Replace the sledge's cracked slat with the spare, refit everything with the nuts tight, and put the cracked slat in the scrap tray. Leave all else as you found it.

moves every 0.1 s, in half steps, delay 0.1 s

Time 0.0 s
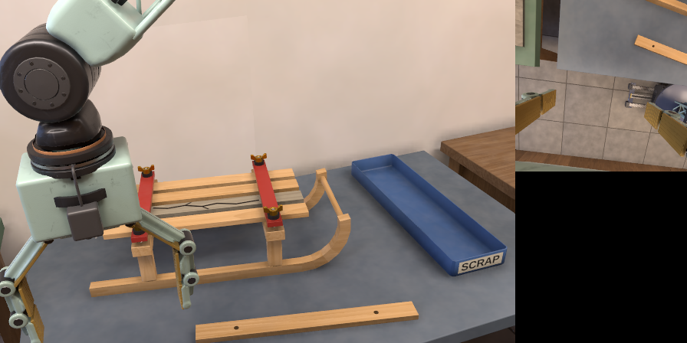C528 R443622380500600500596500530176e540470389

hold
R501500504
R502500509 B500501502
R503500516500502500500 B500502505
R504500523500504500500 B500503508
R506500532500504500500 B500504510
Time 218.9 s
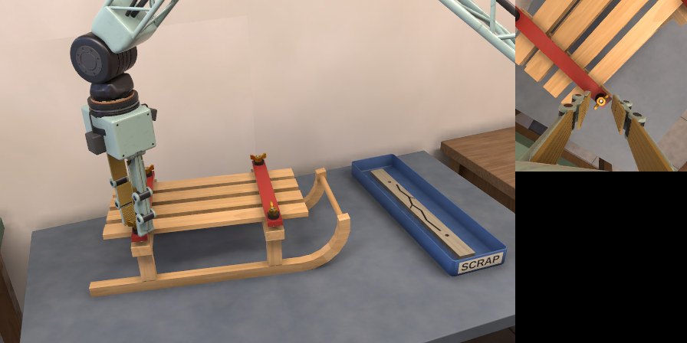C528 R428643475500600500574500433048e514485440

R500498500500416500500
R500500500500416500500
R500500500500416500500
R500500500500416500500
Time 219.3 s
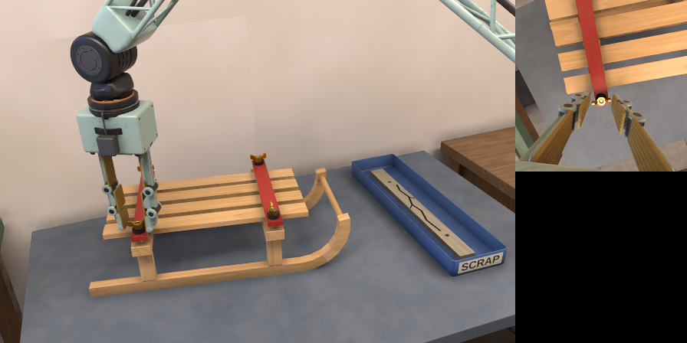C528 R428643475500600500599500488048e514485440

R500500500502416499500
R500500500501414497500
R500500500499416498500
R500500500500416500500
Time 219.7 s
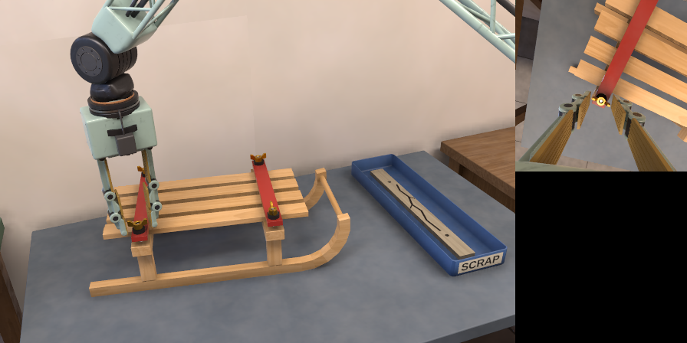C528 R428643475500600501588500548048e514485440

R500500500500416500500
R500498500500416500500
R498500501500416500500
R500500500500416500500
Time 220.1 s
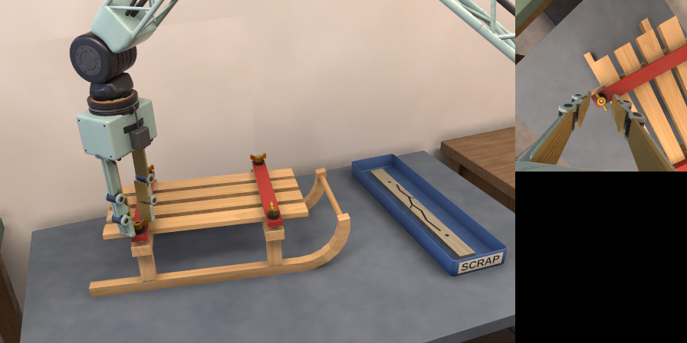C528 R428642475500600501544500590048e514485440

R500500500500416500500
R500500500499416498500
R500500500499416498500
R500500500500416500500
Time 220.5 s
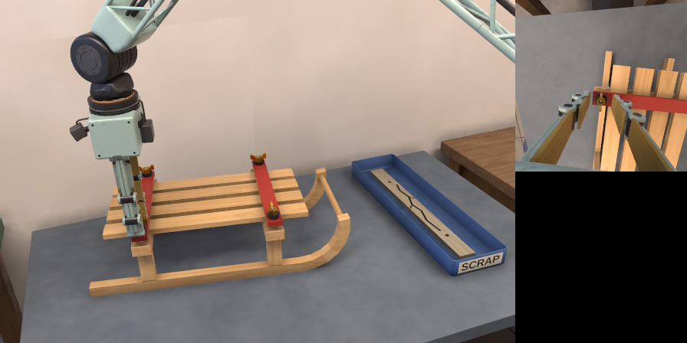C528 R428643475500600500484500599048e514485440

R500500500500416500500
R500500500500416500500
R500500500500416500500
R500500500500416500500
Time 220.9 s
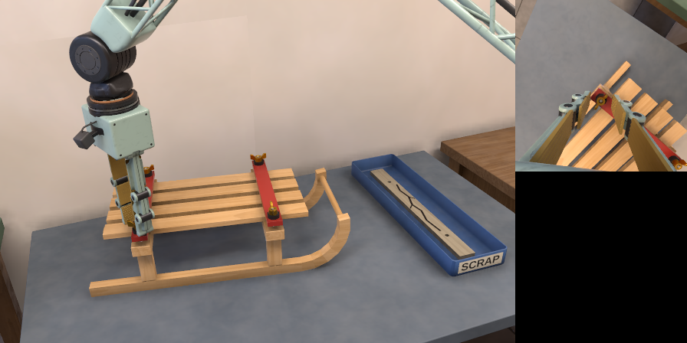C528 R427643475500600500430500571048e514485440

R500498500500416500500
R500500500500416500500
R502500499500416500500
R500500500500416500500
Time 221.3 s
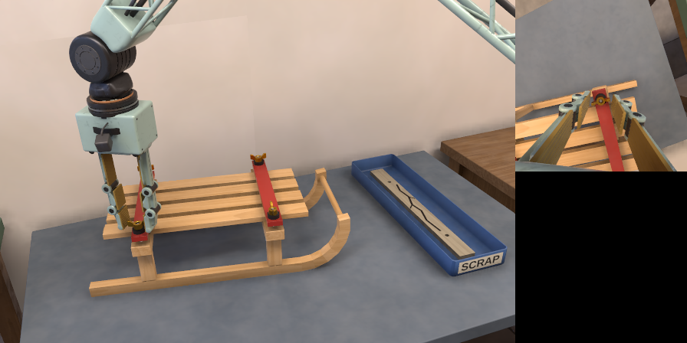C528 R428642475500600500402500517048e514485440

R500500500500416500500
R500500500500416500500
R500500500500416500500
R500498500500416500500
